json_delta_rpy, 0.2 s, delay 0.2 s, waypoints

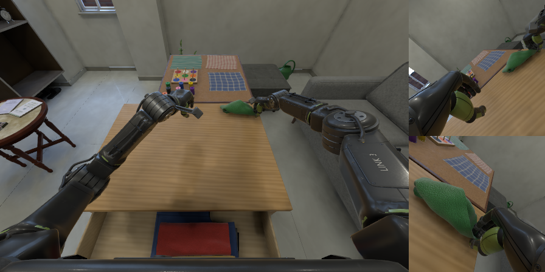R 728 -285 777, 11 3 -99, 99 0 11, 8, tips 15 31 125, 21 55 125, 4 53 125, -13 57 122, -28 59 109. L 575 64 929, 35 -9 -93, -90 25 -36, 31, tips 15 -24 124, 21 -70 125, 4 -70 125, -12 -70 122, -28 -72 109. Base. Head 0 50. Camera 99 0 1332, 64 0 -77, 0 -100 0

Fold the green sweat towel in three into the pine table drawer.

{"right": {"position": {"x": 1.1, "y": 0.5, "z": -3.4}, "rotation": {"roll": -0.1, "pitch": -0.3, "yaw": 0.1}, "grip": 0.00, "thumb": {"thumb_x": 0.0, "thumb_y": 7.0, "thumb_z": 0.0}, "index": {"index_x": 0.0, "index_y": -4.5, "index_z": 0.1}, "middle": {"middle_x": 0.6, "middle_y": -5.5, "middle_z": 0.1}, "ring": {"ring_x": 0.0, "ring_y": -6.0, "ring_z": 0.0}, "little": {"little_x": 0.0, "little_y": -5.0, "little_z": 0.0}}, "left": {"position": {"x": 0.5, "y": -0.6, "z": -0.2}, "thumb": {"thumb_x": -0.1, "thumb_y": 0.2, "thumb_z": -0.3}, "index": {"index_x": 0.0, "index_y": 0.2, "index_z": 0.0}, "middle": {"middle_x": -0.1, "middle_y": -0.4, "middle_z": 0.3}, "ring": {"ring_x": -0.5, "ring_y": 0.2, "ring_z": 0.2}, "little": {"little_x": 0.1, "little_y": -0.1, "little_z": 0.0}}, "base": {"forward": -0.4, "left": 0.0, "turn_left": 0.0}}
